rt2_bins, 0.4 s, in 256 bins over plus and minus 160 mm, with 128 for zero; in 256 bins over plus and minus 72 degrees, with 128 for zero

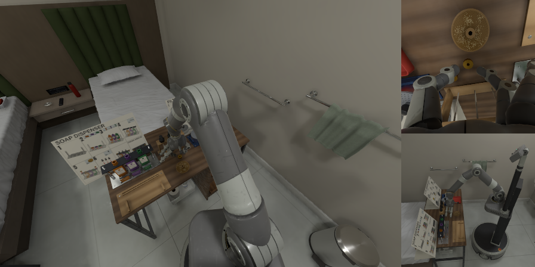R 561 247 51, 2 1 -100, -26 97 0, 38, tips 0 -32 176, 30 124 157, 0 29 178, -30 116 165. Base. Camera 19 150 823, 67 -6 -74, -8 -100 0

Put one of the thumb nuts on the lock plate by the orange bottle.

0 128 128 125 128 129 127 191 128 128 128 128 128 128 128 128 128 128 129 128 128 128 128
